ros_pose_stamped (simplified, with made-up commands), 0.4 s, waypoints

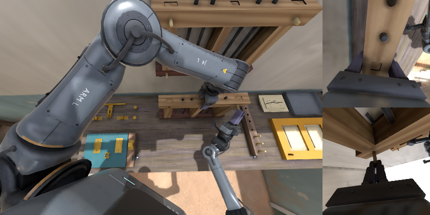R 549 -248 271, 78 5 63, -44 74 50, 9. L 520 -55 262, 0 0 -100, -86 -51 0, 64. Base. Camera 208 26 812, 30 16 -94, 48 -88 0
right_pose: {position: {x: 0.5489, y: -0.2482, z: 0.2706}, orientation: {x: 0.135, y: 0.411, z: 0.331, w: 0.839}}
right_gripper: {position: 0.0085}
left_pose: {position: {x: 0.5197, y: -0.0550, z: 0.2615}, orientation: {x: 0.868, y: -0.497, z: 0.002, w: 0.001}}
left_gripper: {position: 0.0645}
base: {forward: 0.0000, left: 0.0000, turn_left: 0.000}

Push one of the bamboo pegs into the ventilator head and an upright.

right_pose: {position: {x: 0.5675, y: -0.2371, z: 0.2705}, orientation: {x: 0.135, y: 0.416, z: 0.329, w: 0.837}}
right_gripper: {position: 0.0003}
left_pose: {position: {x: 0.5195, y: -0.0550, z: 0.2606}, orientation: {x: 0.866, y: -0.500, z: -0.001, w: -0.001}}
left_gripper: {position: 0.0544}
base: {forward: 0.0001, left: 0.0000, turn_left: 0.000}
